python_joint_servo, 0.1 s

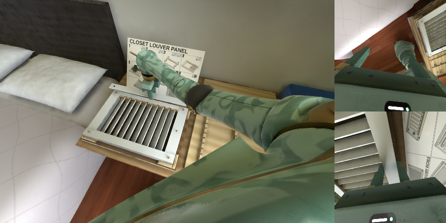R joints 51 4 -22 46 54 -111 4, 571 -195 886, -1 -1 -100, 71 -71 0, 35. L joints 115 -23 78 97 -63 -135 -30, 392 413 1308, 0 0 -100, 0 -100 0, 110. Torso joints 430. Base. Head -28 56. Camera 101 -33 1455, 49 -26 -83, -47 -88 0
right.servo_j([0.891, 0.062, -0.391, 0.796, 0.948, -1.939, 0.077])
right.gripper.move(0.035)
left.servo_j([2.001, -0.394, 1.366, 1.696, -1.093, -2.356, -0.518])
left.gripper.move(0.110)
torso.move(0.430)
base.move(0.000, 0.000, 0.000)
head.move(-0.488, 0.978)

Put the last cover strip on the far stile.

right.servo_j([0.893, 0.065, -0.411, 0.737, 0.919, -1.851, 0.037])
right.gripper.move(0.000)
